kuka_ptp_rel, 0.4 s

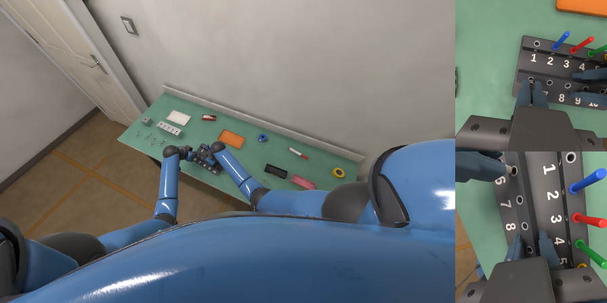R joints -26 13 74 8 -73 -23, 501 25 24, 16 23 -96, 74 -67 -4, 28. L joints -3 6 87 20 -69 -42, 553 119 64, 38 -33 -86, -67 -74 0, 7. Torso joints 772. Camera 90 -11 880, 48 -8 -87, -16 -99 0

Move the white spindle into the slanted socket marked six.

R: GRIP(26.2)
L: PTP_REL {A1 -0.57, A2 0.71, A3 -2.53, A4 0.02, A5 1.91, A6 -0.09}
L: GRIP(0.2)
